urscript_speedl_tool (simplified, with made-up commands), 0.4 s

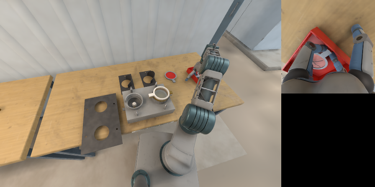R 505 662 645, 10 99 3, -30 0 95, 15, tips 0 -16 156, 98 0 155, 0 17 156, -97 0 156. Base. Head 7 55. Camera 686, 0 82 57, 100 0 0

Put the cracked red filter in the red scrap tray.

speedl(in_tool([0.000, 0.000, 0.000, 0.00, 0.00, 0.00]), a=5)
rq_move(218)
set_thumb([0.000, -0.078, 0.044])
set_index([0.000, 0.000, 0.000])
set_middle([0.000, 0.120, 0.096])
set_ring([0.000, 0.000, 0.000])
set_base([0.000, 0.000, 0.000])
set_head([0.00, 0.00])
